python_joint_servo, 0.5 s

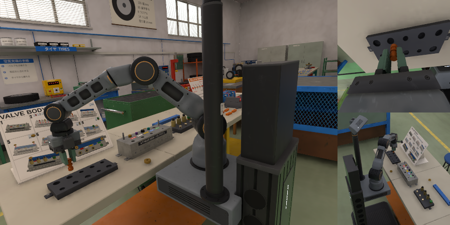R joints -49 39 77 0 63 48, 420 413 943, 1 1 -100, 2 -100 -1, 18. Torso joints 465. Base. Camera -321 617 1262, 67 -70 -24, -73 -68 -7
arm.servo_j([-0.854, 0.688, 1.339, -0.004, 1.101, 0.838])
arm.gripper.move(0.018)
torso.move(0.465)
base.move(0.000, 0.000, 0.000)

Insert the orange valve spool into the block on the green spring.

arm.servo_j([-0.736, 0.384, 1.722, -0.003, 1.024, 0.720])
arm.gripper.move(0.000)
